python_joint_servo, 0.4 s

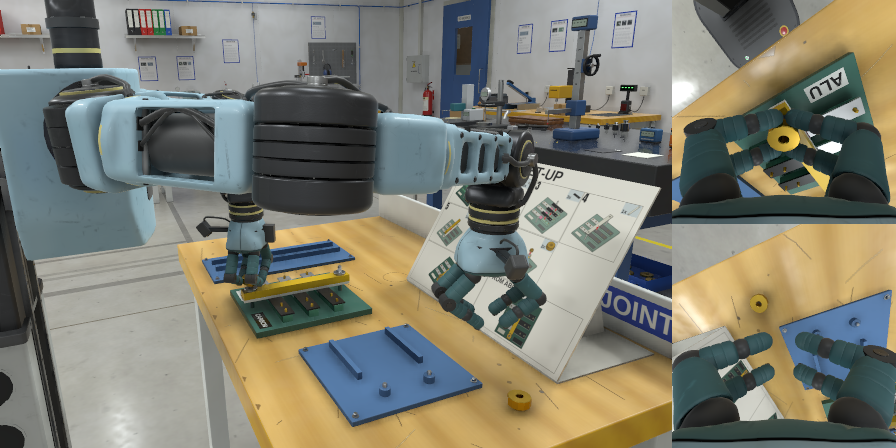R joints 94 63 -102 93 92 -82 -132, 494 -345 105, -1 1 -100, -95 32 1, 19, tips 19 -18 109, 19 18 109, -19 17 109, -19 -17 109. L joints 87 26 -107 129 -104 78 163, 279 39 50, -1 0 -100, 52 86 0, 1, tips 19 9 108, 19 -9 107, -19 -9 107, -19 8 108. Torso joints 676. Base. Camera 81 -839 425, 37 89 -28, 92 -39 -2
right.servo_j([1.647, 1.106, -1.781, 1.625, 1.604, -1.428, -2.300])
right.gripper.move(0.019)
right.move_thumb(0.019, -0.018, 0.109)
right.move_index(0.019, 0.018, 0.109)
right.move_middle(-0.019, 0.017, 0.109)
right.move_ring(-0.019, -0.017, 0.109)
left.servo_j([1.513, 0.461, -1.860, 2.253, -1.808, 1.360, 2.850])
left.gripper.move(0.001)
left.move_thumb(0.019, 0.009, 0.108)
left.move_index(0.019, -0.009, 0.107)
left.move_middle(-0.019, -0.009, 0.107)
left.move_ring(-0.019, 0.008, 0.108)
torso.move(0.676)
base.move(0.000, 0.000, 0.000)

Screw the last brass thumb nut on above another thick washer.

right.servo_j([1.498, 0.999, -1.832, 1.334, 1.608, -1.246, -2.505])
right.move_thumb(0.019, -0.018, 0.110)
right.move_ring(-0.019, -0.018, 0.109)
left.servo_j([1.504, 0.461, -1.871, 2.249, -1.823, 1.352, 2.851])
left.gripper.move(0.000)
left.move_thumb(0.019, 0.007, 0.106)
left.move_index(0.019, -0.005, 0.105)
left.move_middle(-0.019, -0.005, 0.104)
left.move_ring(-0.019, 0.005, 0.105)
torso.move(0.680)
